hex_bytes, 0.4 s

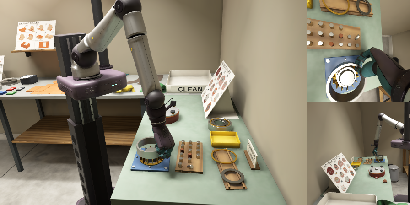R -3 539 810, -34 88 32, 62 47 -63, 6, tips 16 41 123, 23 60 124, 7 62 125, -10 40 58, -21 39 52. Base. Camera 1461, -2 37 93, 100 6 0

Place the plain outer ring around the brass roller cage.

8028838F2800800800FFF800800800800800800800800800800800800800800800800800800
